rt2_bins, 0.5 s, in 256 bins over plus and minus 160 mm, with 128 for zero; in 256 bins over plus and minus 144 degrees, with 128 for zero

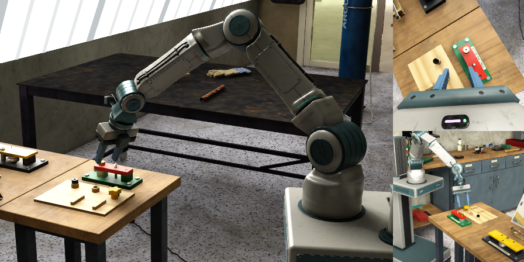R 678 -223 92, 38 -25 -89, -68 -73 -9, 46. Camera 248 1517 734, 9 -95 -30, -99 -10 1

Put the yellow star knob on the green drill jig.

0 110 165 127 136 137 115 147
